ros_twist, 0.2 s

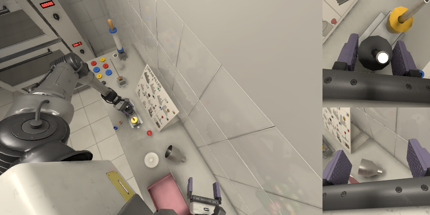R 251 -155 394, 77 54 -35, 57 -82 0, 94. L 266 436 128, 19 -65 -73, -96 -27 0, 55. Base. Head 45 69. Camera 200 40 1010, 26 26 -93, 71 -71 0

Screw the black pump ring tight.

right_twist: {linear: {x: 0.000, y: 0.000, z: 0.000}, angular: {x: 0.00, y: 0.00, z: 0.00}}
right_gripper: {position: 0.094}
left_twist: {linear: {x: 0.000, y: 0.000, z: 0.000}, angular: {x: 0.00, y: 0.00, z: 0.00}}
left_gripper: {position: 0.070}
cmd_vel: {linear: {x: 0.000, y: 0.000}, angular: {z: 0.00}}
head: {pan: 0.00, tilt: 0.00}
